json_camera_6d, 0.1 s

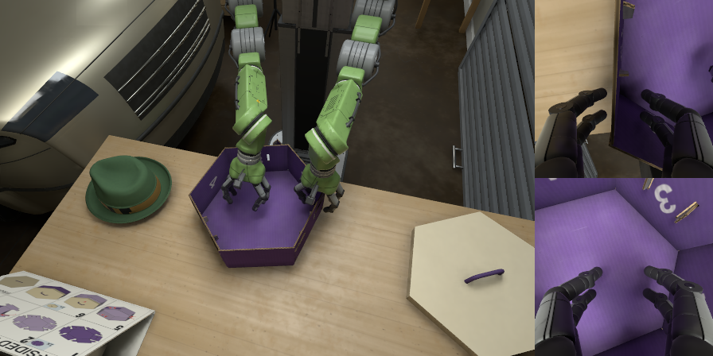R -67 62 926, -12 75 65, -96 -25 11, 57, tips 19 -37 147, 18 36 147, -18 36 147, -18 -51 148. L 140 59 890, 6 55 84, -90 -34 28, 47, tips 18 31 146, 18 -32 147, -18 -34 147, -18 33 147. Base. Camera 868, -6 -55 -83
{"right": {"position": [-0.067, 0.062, 0.926], "rotation": [-0.250, 0.608, -0.753, -0.960, -0.254, 0.114], "gripper": 0.057, "thumb": [0.019, -0.037, 0.147], "index": [0.018, 0.036, 0.147], "middle": [-0.018, 0.036, 0.147], "ring": [-0.018, -0.051, 0.148]}, "left": {"position": [0.140, 0.059, 0.890], "rotation": [-0.439, 0.766, -0.469, -0.897, -0.340, 0.284], "gripper": 0.047, "thumb": [0.018, 0.031, 0.146], "index": [0.018, -0.032, 0.147], "middle": [-0.018, -0.034, 0.147], "ring": [-0.018, 0.033, 0.147]}, "base": [0.000, 0.000, 0.000]}

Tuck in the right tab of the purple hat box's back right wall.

{"right": {"position": [-0.066, 0.029, 0.887], "rotation": [-0.248, 0.611, -0.752, -0.961, -0.256, 0.109], "gripper": 0.074, "thumb": [0.019, -0.045, 0.147], "index": [0.018, 0.045, 0.147], "middle": [-0.018, 0.045, 0.147], "ring": [-0.018, -0.046, 0.147]}, "left": {"position": [0.141, 0.062, 0.886], "rotation": [-0.441, 0.764, -0.470, -0.896, -0.342, 0.285], "gripper": 0.041, "thumb": [0.018, 0.028, 0.146], "index": [0.018, -0.026, 0.146], "middle": [-0.018, -0.026, 0.146], "ring": [-0.018, 0.026, 0.146]}, "base": [0.000, 0.000, 0.000]}
